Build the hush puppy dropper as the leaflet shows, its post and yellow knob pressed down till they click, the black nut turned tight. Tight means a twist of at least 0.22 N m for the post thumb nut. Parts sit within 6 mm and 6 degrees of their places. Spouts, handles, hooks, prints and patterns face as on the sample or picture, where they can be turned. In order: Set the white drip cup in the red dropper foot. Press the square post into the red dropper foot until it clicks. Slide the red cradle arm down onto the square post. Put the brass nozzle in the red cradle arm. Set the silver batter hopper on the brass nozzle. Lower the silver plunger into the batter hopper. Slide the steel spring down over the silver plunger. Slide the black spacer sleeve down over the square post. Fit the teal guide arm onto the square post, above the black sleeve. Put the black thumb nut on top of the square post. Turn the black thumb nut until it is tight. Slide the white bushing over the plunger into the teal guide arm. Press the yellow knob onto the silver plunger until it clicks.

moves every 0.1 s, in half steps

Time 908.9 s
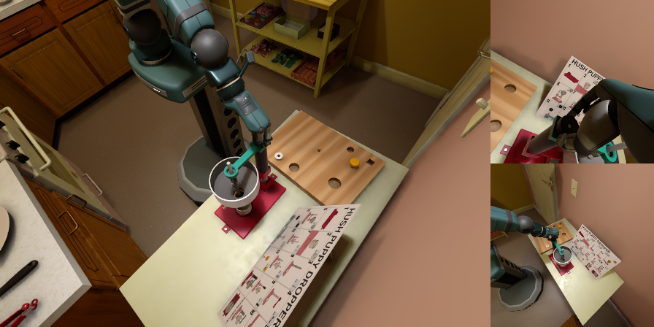C559 R492624343507600505555500416017t513525624i516568625m507545562e424522419

R494498498504516491500
R493498497507518488500t507529490i504470489
R493498497507520488500
R493500497505518489500
R490500498504514491500t511529490
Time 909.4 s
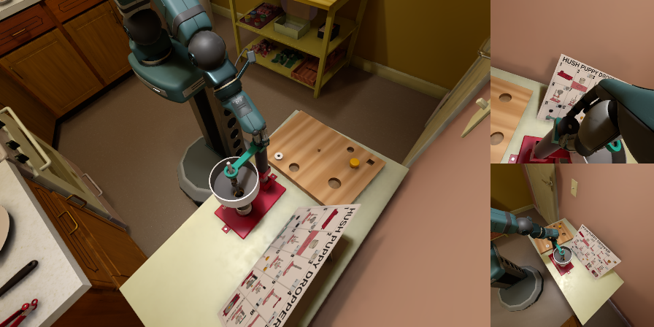C559 R493624343518598508541500409016t509526624i516568626m507545562e423522419

R490498498503510493500
R493500497502506496500
hold
Rt513529490
hold
hold
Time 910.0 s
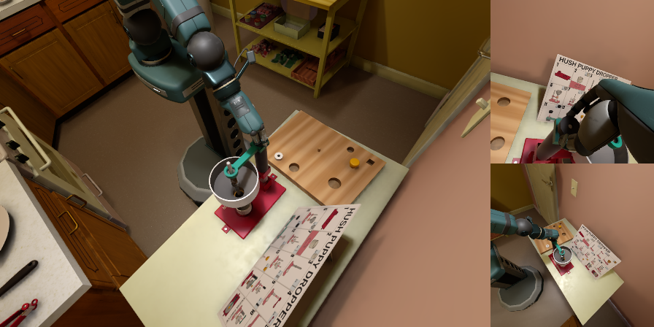C559 R493624343521597508538500407016t510526624i517568626m507545562e423521419

R491498496502506496500t514529490
R490500498503510493500
R490500498503510493500
R490500498502510494500
hold
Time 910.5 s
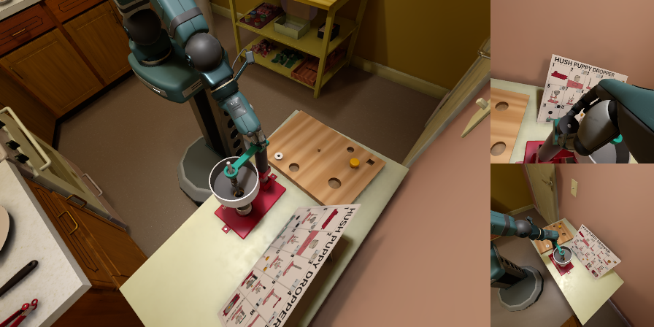C559 R492624343526596508532500405016t512526624i517568626m507545562e423521419

Rt513529489i503471488
hold
hold
R496498498496490509500
R498498499492478518500
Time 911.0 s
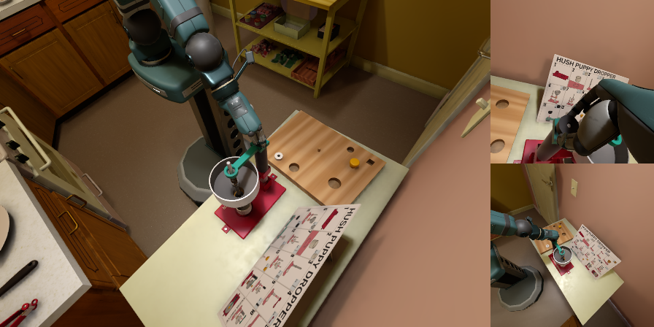C559 R492624343521597508537499407016t514525624i515568626m507545562e423521419

R500498500491472520500
R500498500491472520500
R500498500494482513500
R499498502
hold
hold
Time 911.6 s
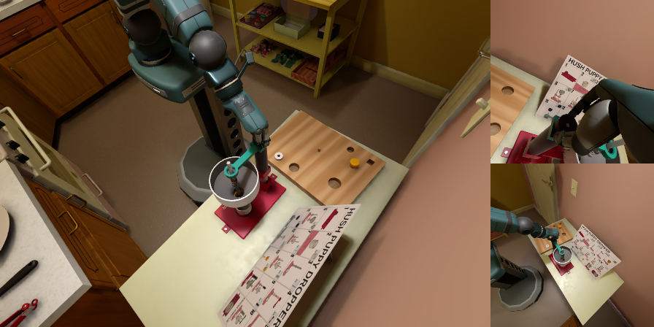C559 R492625342509599505552500415017t519525624i515568625m507545562e424522419

R499498502502506496500
R497498501505512493500
R497498501507518488500t505529490i504472490
R496498500507524483500
R494498499508526482500
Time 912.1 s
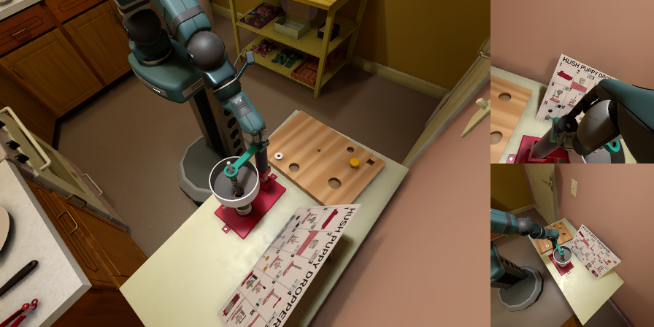C559 R492624343518598507541499409016t515525624i514568625m507545562e423521419

R494500499508526482500
R492500499507522483500
R492500499506520485500t512529489i505471489
R492500499505516489500
R492500499503510493500
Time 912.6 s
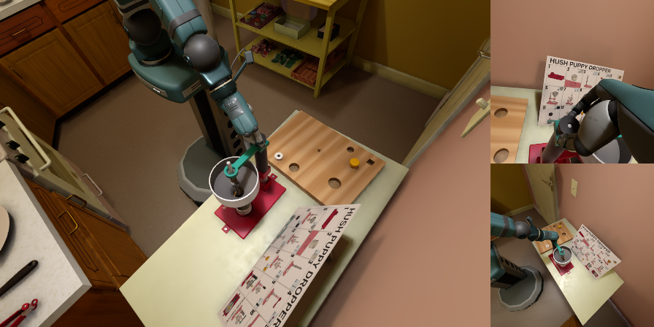C559 R492624343532594508525500403016t511526624i514568625m507545562e422521420

R492500499502506496500
R492500499501504498500
Rt514528490
hold
hold
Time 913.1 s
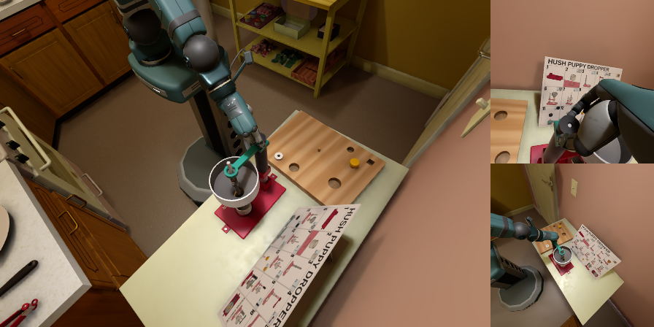C559 R492624343535593508523500403016t512526624i516569626m507545562e422521420

R494498498499496506500
R496498498497488512500t515528490
hold
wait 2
Rt507515496i501484496
Rt499500500i499500500
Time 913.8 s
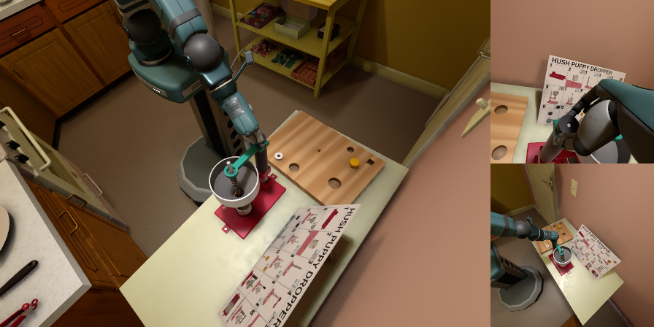C559 R492624343529595508528499404017t514525624i516569626m507545562e422521420

Rt500498500i500502500
Rt501496500i500504500
Rt502489500i501509500m500499503
Rt502488500i500512499m500499506
Rt501492500i499507499
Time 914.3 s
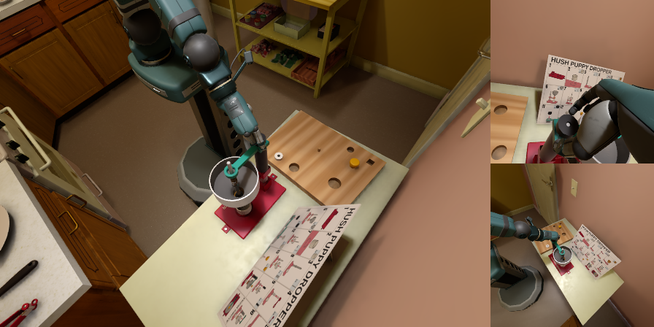C559 R492624343529595508528500404033t515514624i516580626m507544566e422521420

Rm500500506
Ri499499500m500500506
Ri500499500
R500500500m499500503
hold
Rm500500501
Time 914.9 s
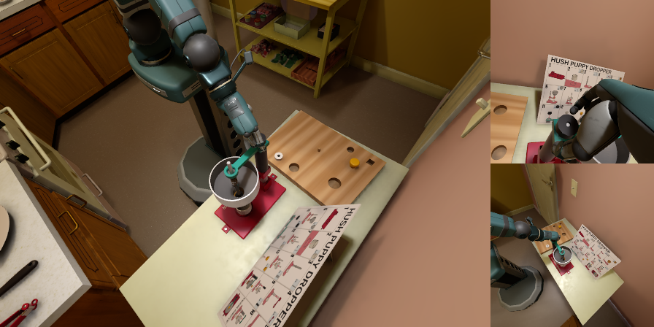C559 R492624343529595508528500404034t515513624i515580625m506544574e422521420

hold
hold
R496478498
R489460500500502500500
R468458512500508496500
R447472527501516487500
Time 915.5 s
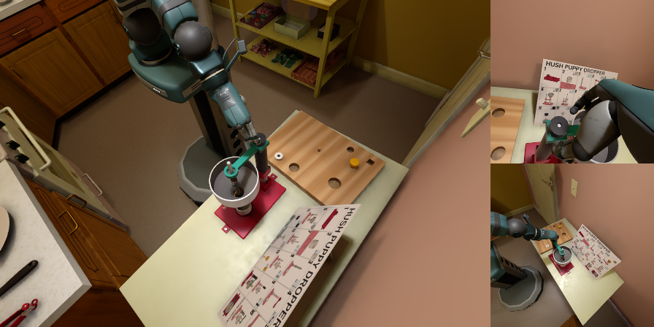C559 R487617344532594507523499403034t515513624i515580625m506544574e418519424

R440504544500522480500
R444542554500524476500
R468574554502520475500
R495592548503514477500
R514600539503510477500
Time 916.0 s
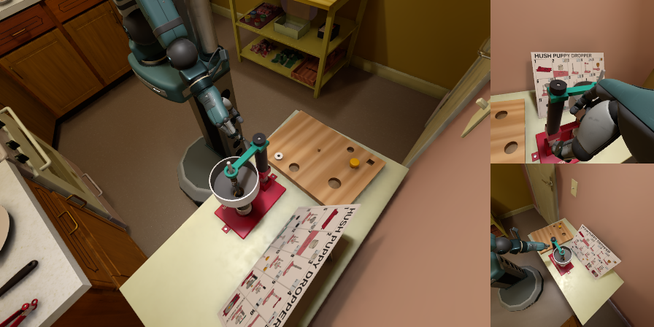C559 R479633357553585500505497400034t515513624i515580625m506544574e416517427

R523602532503508477500
R524604530504506480500
R523604527506506481500
R521602527504506480500
R522598525502504479500
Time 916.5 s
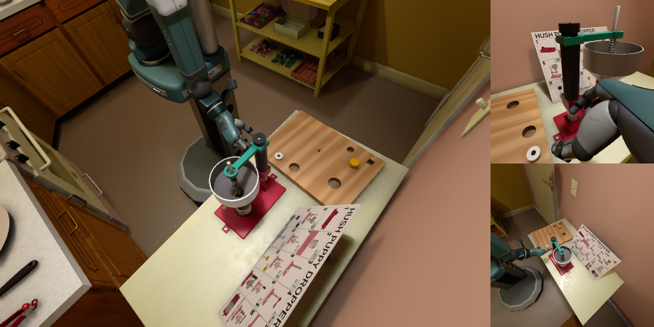C559 R486661365568573500499501400034t515513624i515580625m506544574e438534405

R524584519502502481500
R523568512500502485500
R520550509498500488500
R517534505498498490500
R510516502
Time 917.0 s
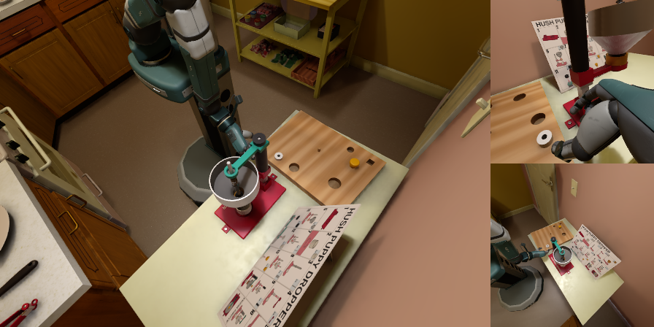C559 R492676368576565499499500400034t515513624i515580625m506544574e453555394

R504504502
hold
hold
R513510501500498500500t500501500
R526522500500496500500t501508500i501493500m500500499
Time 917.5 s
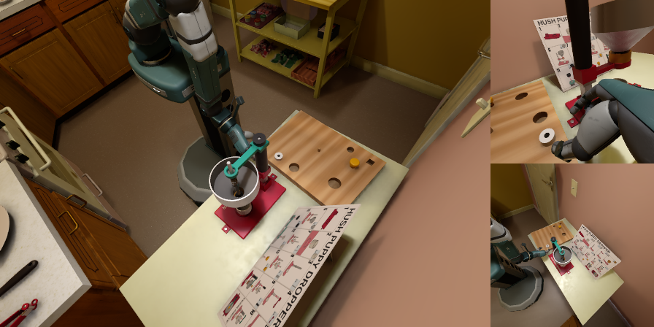C559 R494677368577564500500500400034t515513624i515580625m506544574e454557394

R537532501500494500500t500504500i500497500m500500501
R540534502500492500500t501510499i501490499m500500499
R536530503t500499500i500501500m500500501
R530524502500494500500
R521518502
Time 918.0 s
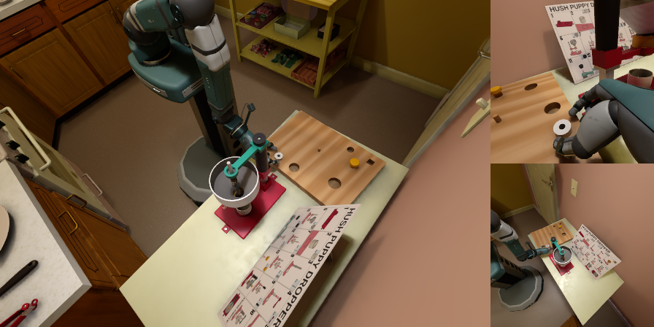C559 R504685368576564504505500400027t515518624i516576625m506544574e460565394

R516514503
R508508501500498500500
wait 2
Rt499505500i499496500
hold
R500500500i500496500
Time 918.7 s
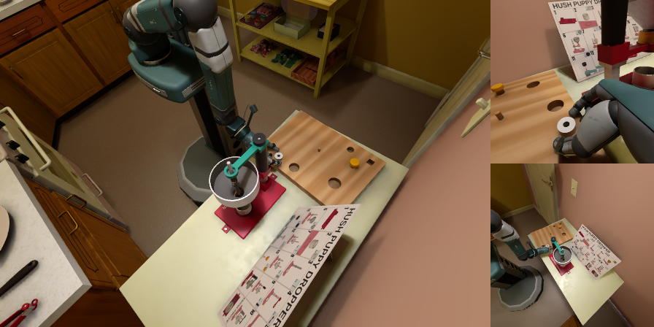C559 R505687369576564505506500400025t515520624i515575625m506544575e461567394

Rt500503500i500495500
Rt500503500i500495500
Ri500495500
Rt500503500i500495500
Rt500503500i500495500
R500500500t500503500i499500500
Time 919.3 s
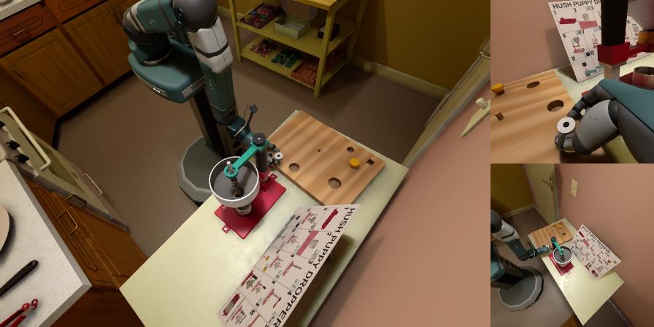C559 R505687368576564505506500400017t516524624i515569626m507544575e461567394

Rt499500500i500498499
Rt500505499i501492498m500500498
Rm500500497
Rt500506499i501493499m500500497
Rt500507499i501493499m500500497
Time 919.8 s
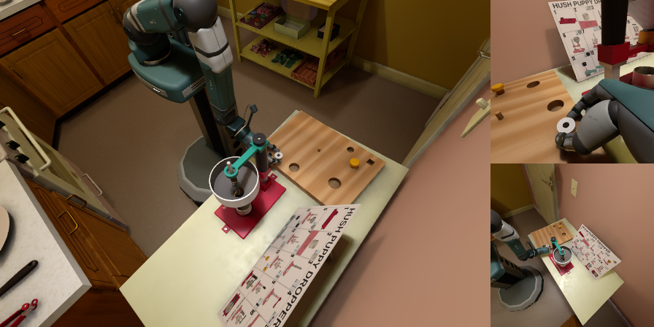C559 R505687369576565505506500400015t516526624i516566625m507544572e461567394

Rm500500497
Rt500508498i500492498m500500497
Rm500500497
R500492500m500500497
R500480500
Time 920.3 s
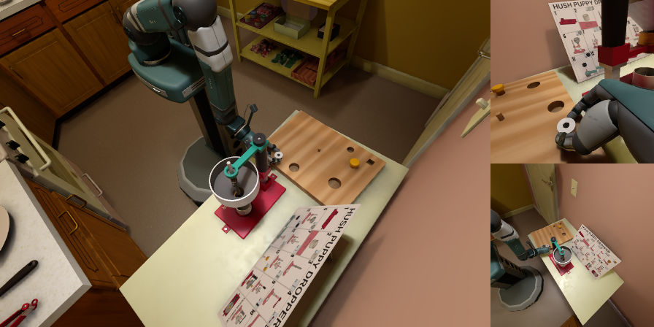C559 R505685369576565505506500400014t516526624i515566625m507544567e461566395

R498468499m500500497
R497462501
R492454503
R484440502500502500500m500501498
R471426496502506501500
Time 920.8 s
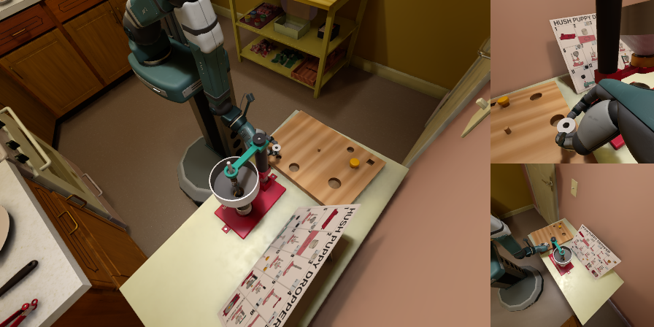C559 R503672369576565504505500400015t516526624i515566625m507545564e456555398

R459418489503508503500
R452416481501510503500
R447418472501514503500t500510498i502490498
R445420465503514503500t500512497i502489497
R447420462503516503500t500514497i502487497
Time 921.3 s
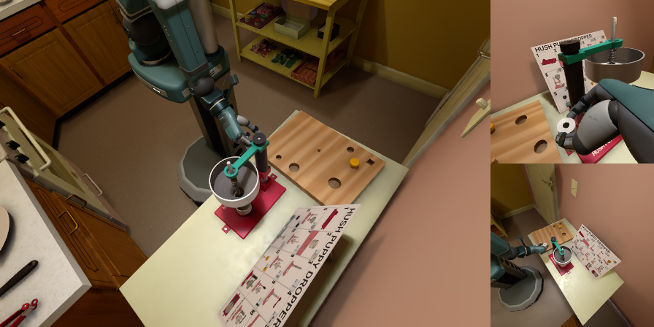C559 R489650361574567497493503400014t515526624i515566625m507545563e437533407

R449422461502516501500t501515496i502485495
R451422457502516501500t502517496i503483495
R455420454500516500500t502518495
R458420451498514499500t501515496i502486496
R463422445496514498500t501509498i501491498m500500499
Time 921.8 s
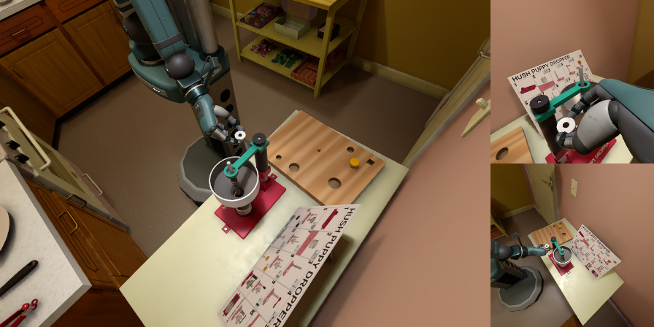C559 R477628349573566486479503402014t515527624i516565625m507545563e418520421

R470424439496514498500t501507498i500493498
R479428432496512498500
R489436425496510498500
R495450426496508498500
R496464433498508499500
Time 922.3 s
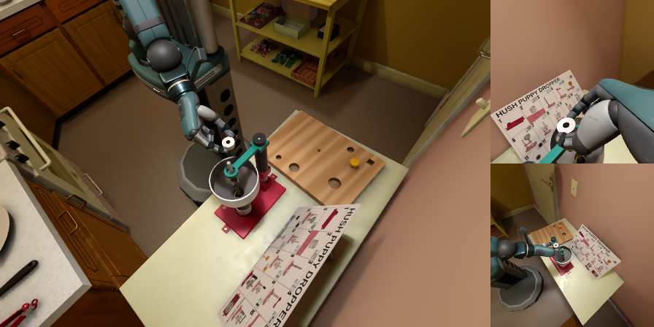C559 R473611330573565477470501405015t516526624i515566625m507545562e412517426

R497480446498506499500
R498496460498504499500
R499504473
hold
hold
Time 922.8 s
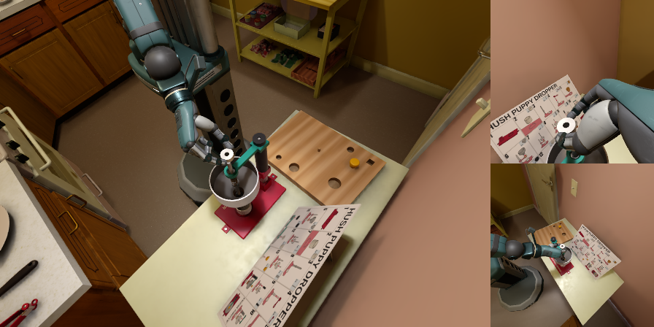C559 R473610322572565475467500406015t516526624i515566625m507545562e414519421

hold
hold
R499508497498500499500
R497516497496500500500
R496518498
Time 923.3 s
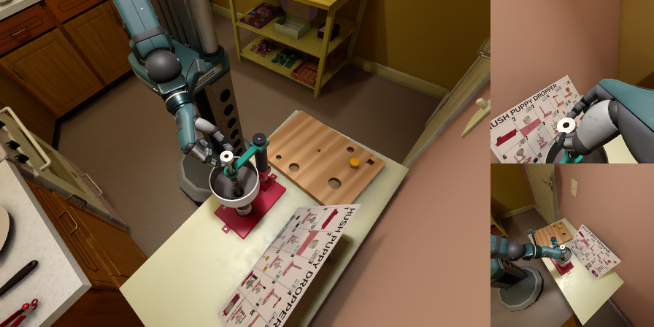C559 R473612322572564474467498406015t516526624i515566625m507545562e414519420

R498514499
R500512500
R500512500
R500508500
hold
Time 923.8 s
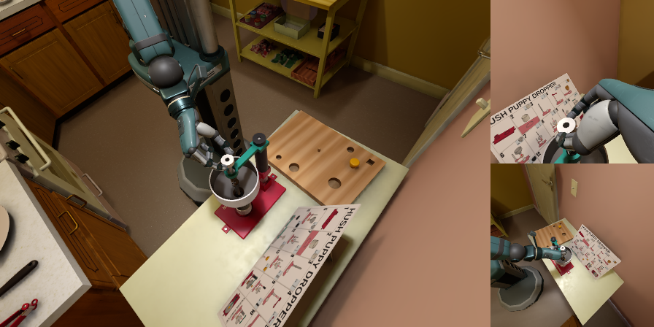C559 R473615322572564474467498406015t516526624i515566625m507545562e415520418

hold
R498518506t500510498i501490498m500500501
R497536507t501516496i503484495
R498538506t501518495i503482494
R498532504t501519495i503482494
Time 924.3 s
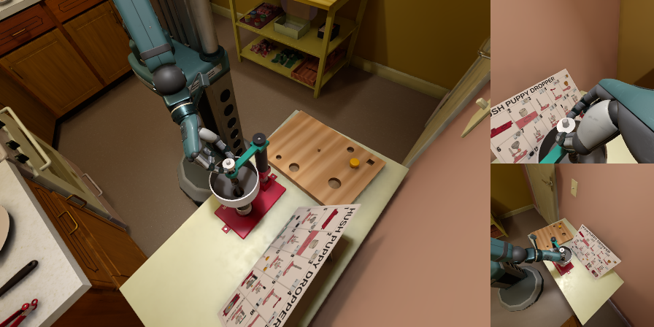C559 R472622323572564474467498406014t516526624i516565625m507545563e417522414

R499522502
R500516500
R500508500
hold
hold
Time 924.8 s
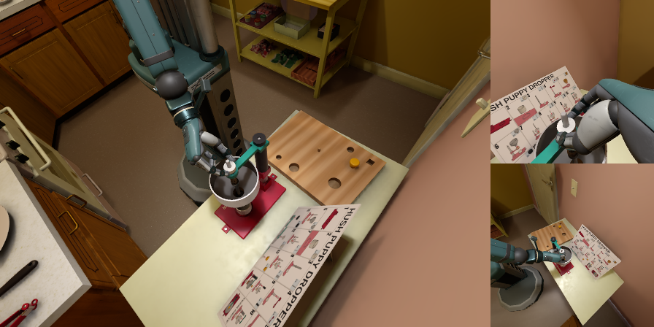C559 R472624323572564474467498406014t516527624i515565625m507545563e418523412

R500510500
R498520499
R497524501t501520494i503480494
R497522501t500525492i504476491
R499516502t499528490i505473489
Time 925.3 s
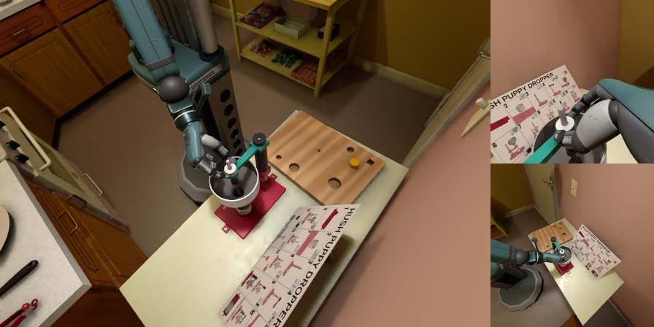C559 R472627323573563473467498406013t520527624i516565625m507545563e419524409

Rt498531488i505469486
Rt498534486i507466484
Rt499538483i508463481
hold
R500504500t498537483
R500496500
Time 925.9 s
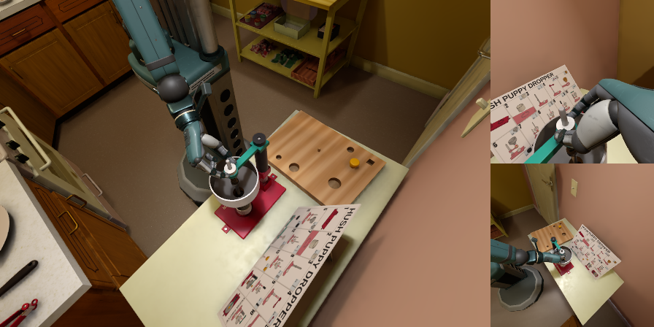C559 R472627323572564474467498406012t518528624i515565625m507545563e419524410

R501496498
hold
Rt500534485i507465483m500500499
Rt500537483i507462481
Rt499529489i505470488
Rt500510497i502489497m500500501
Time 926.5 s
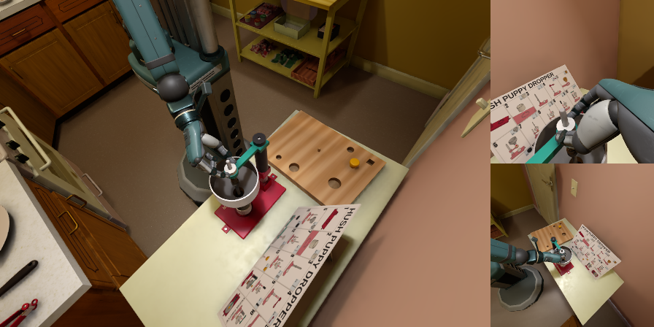C559 R472626323572564474467498406012t517528624i516565625m507545562e419524410

Rt500499500i499501500m500500501
Rt500497500i499503500
Rt500495500i499504500
Rt499488500i500512500m500499505
Rt498488500i499510500m500498507
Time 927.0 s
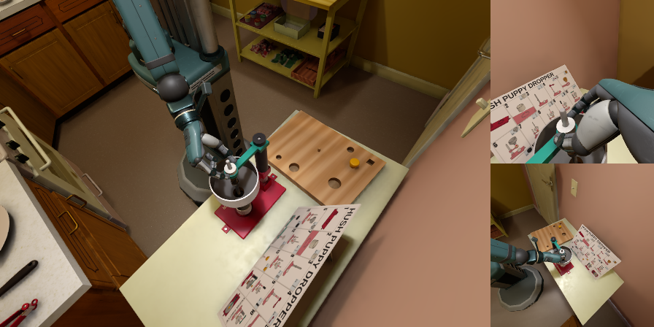C559 R472626323572564474467498406021t517522624i515571626m507545564e419524410

Rt497489500i500506500m500498508
Rt498495500m499500506
Rt499501500m499501504
Rt500504500
hold
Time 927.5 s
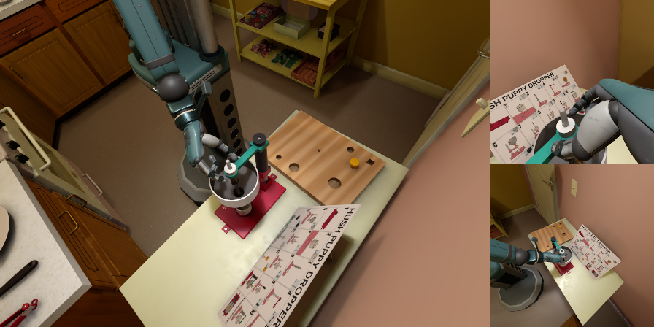C559 R472626323572564474467498406032t515514624i515578626m506544573e419524410

Rm500500501
hold
hold
R487484505500502500500t500499500i500501500
R476466511500504500500
R476448516
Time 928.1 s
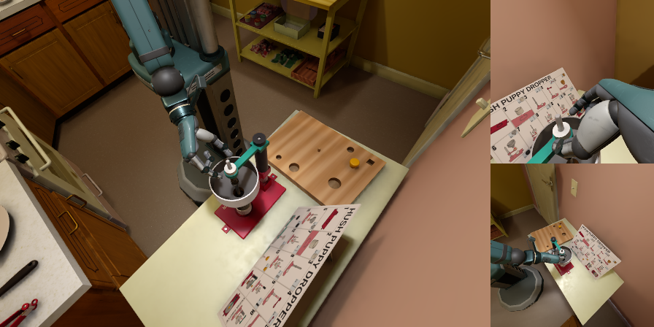C559 R469622324572564473466498406031t515515624i515578626m506544574e417522414

R491438516
R534448517499492502500
R576466520499482502500
R598490521499480502500
R603510525502480501500
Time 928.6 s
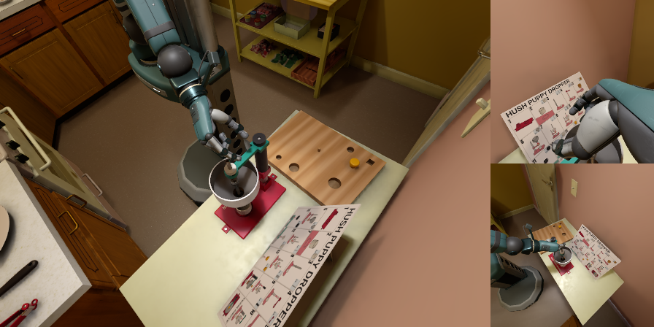C559 R484612329574565481477498403031t515515624i515578626m506544574e416519422

R604524528502480501500
R603532529502480501500
R600540530502482501500
R596544531500482500500
R593550532500484500500
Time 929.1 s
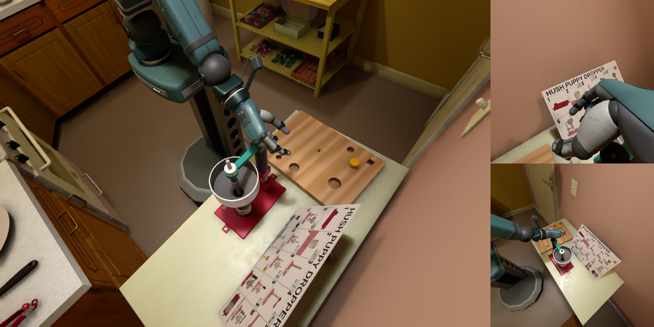C559 R511623337575566495495499400031t515515624i515578626m506544574e429525414

R590556533503484499500
R584562532501486498500
R577568529501488498500
R571578527501490498500
R566584524500490496500
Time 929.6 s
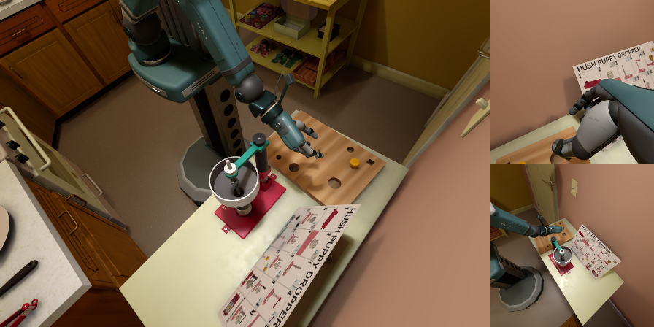C559 R532642345576565505507500400031t515515624i515578626m506544574e446538407

R562586523500492496500
R559588519500492496500
R557586518500494496500
R554584517500494496500
R548570514501494498500
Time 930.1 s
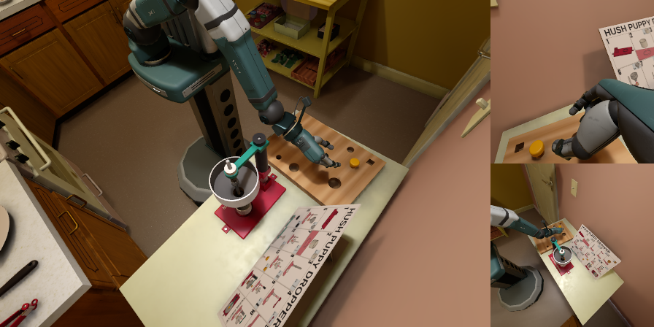C559 R548665350577563511514500401031t515515624i515578626m506544574e462559401

R543558512501496498500
R533542510501496498500
R522528505
R512512503
hold
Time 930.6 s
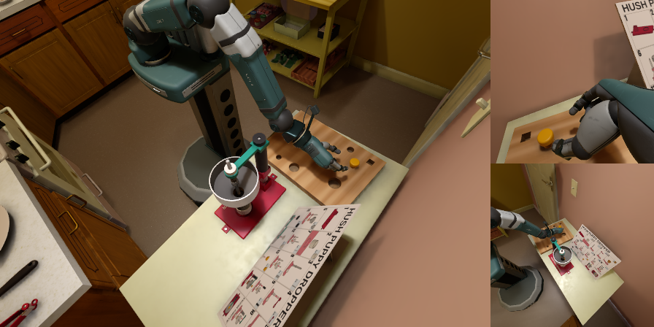C559 R555673352577562513516500401031t515515624i515578626m506544574e468570401

R500498500498500499500
hold
hold
R512510503500498500500
R525522507
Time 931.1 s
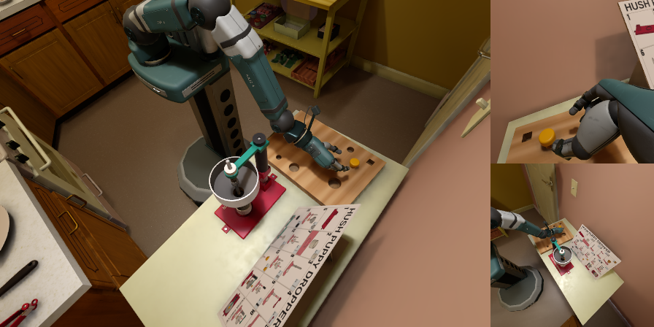C559 R556674352578562513517500401031t515515624i515578626m506544574e468571401

R535532509500496500500
R540532509500496500500
R536528507500496500500
R530524506
R522518505500498500500
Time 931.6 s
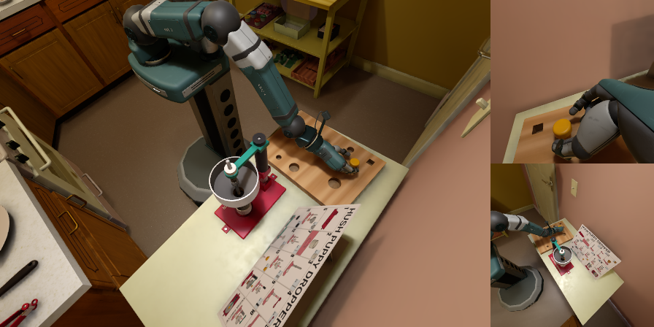C559 R567682355577562516521500402031t515515624i515578626m506544574e473582402

R515514505500498500500
R508506501
hold
hold
hold
Rt500505500i500494500
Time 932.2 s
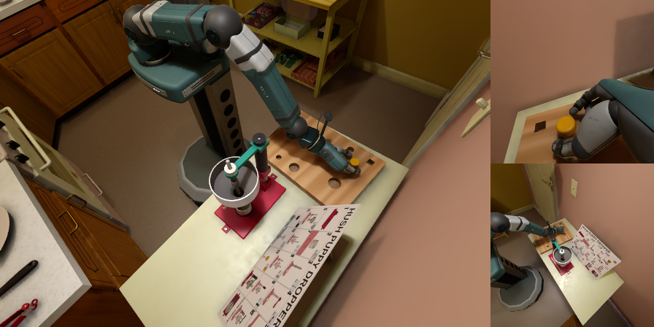C559 R568684355577562517521500402031t515515624i515578626m506544574e473585402

hold
Ri500494500
Rt500504500i500494500
Rt500504500i500494500
Ri500494499
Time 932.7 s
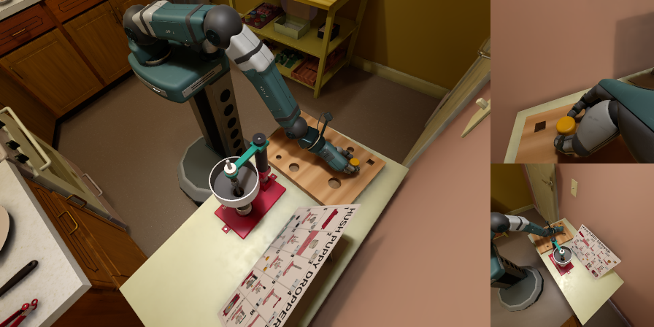C559 R568684355577562517521500402020t515522624i515569626m506544574e473585402

Rt500504500i500493499
Rt500504500i500494500
Rt500501500i500499500
Rt500506499i501495499m500500499
Rt501514497i502488496m500500497
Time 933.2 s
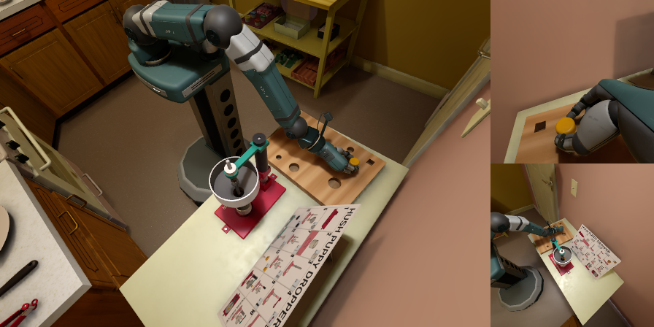C559 R568684355577562517521500402016t515524624i516565625m506544574e473584402

Rt501519495i502482494
Rm500500497
Rt501520495i502481494m500500497
Rm500500497
Rm500500497
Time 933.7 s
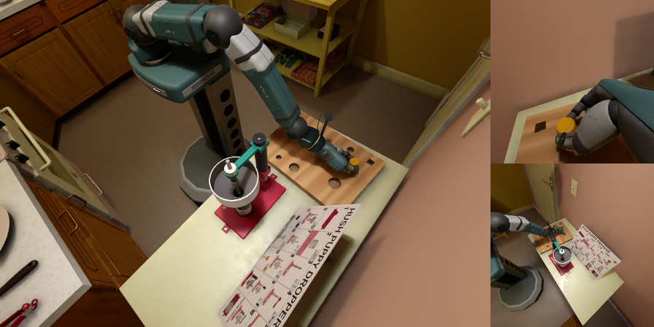C559 R568684355577562517521500402014t515525624i515564625m506544569e473584402

Rm500500497
R498490499
R496470500m500500497
R485448495500502500500
R466432492500504500500m500500497
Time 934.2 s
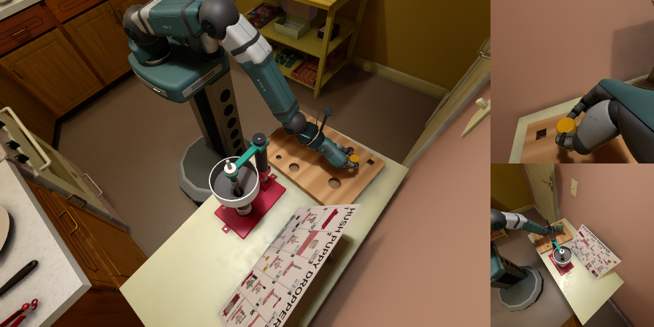C559 R566676354577562516520500402014t515526624i515564625m506544565e472578402

R451422487500506500500
R440420487499506502500
R433420484499508502500
R429422482501508503500
R427424482501508503500
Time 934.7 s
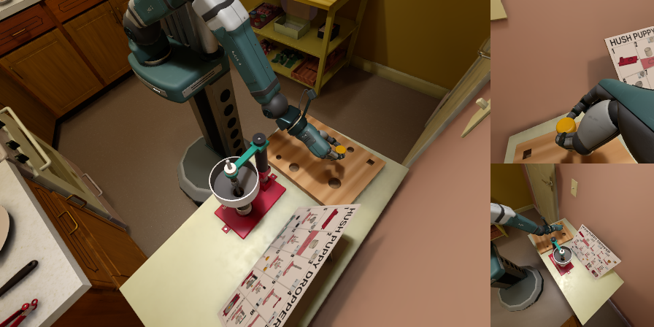C559 R548654349577563510513500401014t515526624i515564625m506544563e461555403

R428424480499510502500
R426426479499510502500
R425426476501510503500
R424428474501512503500
R422430473502512501500
